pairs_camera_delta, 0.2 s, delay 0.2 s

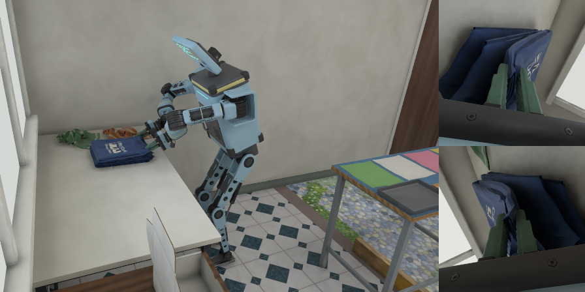R -521 -63 2284, -84 51 -18, 34 77 54, 12. L -428 17 2119, -84 52 -18, -35 -75 -56, 13. Base. Camera 1769, 6 -91 -40

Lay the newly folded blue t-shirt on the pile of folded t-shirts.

R: position x=+1 y=-3 z=-1 rotation rx=+0.0 ry=-0.3 rz=-0.2 grip=+18 | L: position x=+0 y=-3 z=-1 grip=+18 | base forward=+0 left=+0 turn_left=+0.0
